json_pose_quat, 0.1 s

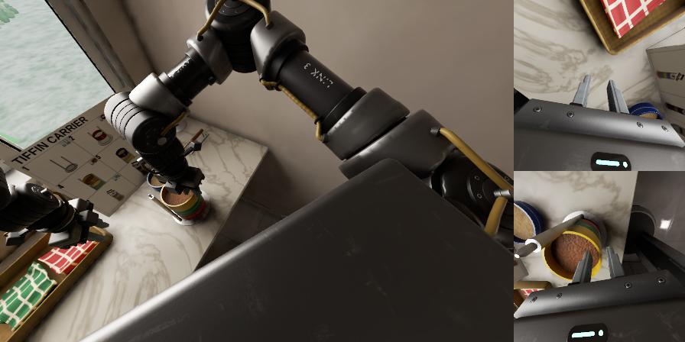R 416 26 160, 0 0 -100, -68 -74 0, 27. L 450 310 113, 0 0 -100, 98 -20 0, 30. Base. Camera 111 -34 647, 47 -27 -84, -50 -87 0
{"right": {"position": [0.416, 0.026, 0.160], "rotation": [0.000, 0.931, -0.364, 0.002], "gripper": 0.027}, "left": {"position": [0.450, 0.310, 0.113], "rotation": [0.001, -0.773, -0.634, -0.001], "gripper": 0.030}, "base": [0.000, 0.000, 0.000]}

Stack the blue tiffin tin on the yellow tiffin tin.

{"right": {"position": [0.423, 0.002, 0.196], "rotation": [0.001, 0.912, -0.410, 0.000], "gripper": 0.030}}
